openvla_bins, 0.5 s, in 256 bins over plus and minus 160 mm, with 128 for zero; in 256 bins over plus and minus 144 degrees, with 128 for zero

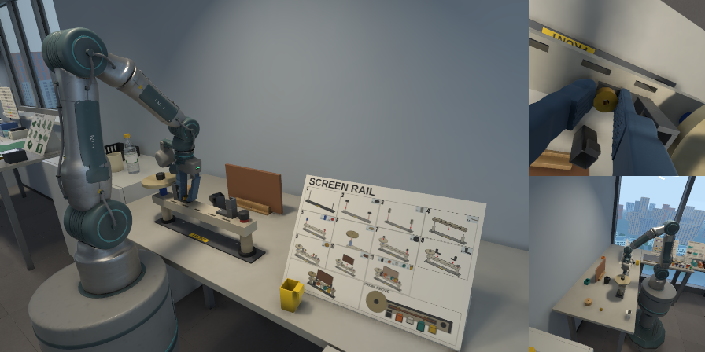R -280 68 1202, -10 90 43, -85 -30 44, 25. Base. Camera 588, -7 -94 -34

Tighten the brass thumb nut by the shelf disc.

137 126 132 132 176 146 40 128 128 128
